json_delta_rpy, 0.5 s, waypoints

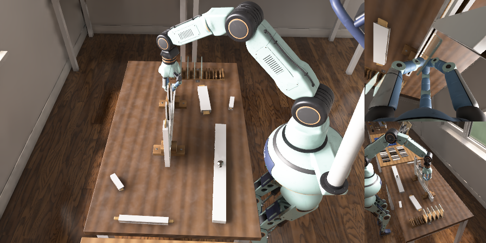R 505 -281 173, 0 2 -100, 100 0 0, 0, tips 0 -10 146, 5 5 145, -5 4 146. Base. Camera 414 805 1097, 2 -69 -72, -100 -3 0

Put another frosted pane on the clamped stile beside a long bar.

{"arm": {"position": {"x": 0.7, "y": 0.8, "z": -15.2}, "rotation": {"roll": -0.7, "pitch": -0.3, "yaw": -0.5}, "grip": 0.16, "thumb": {"thumb_x": 0.0, "thumb_y": 23.7, "thumb_z": -15.3}, "index": {"index_x": -24.6, "index_y": -15.7, "index_z": -21.4}, "middle": {"middle_x": 24.9, "middle_y": -16.1, "middle_z": -21.9}}}
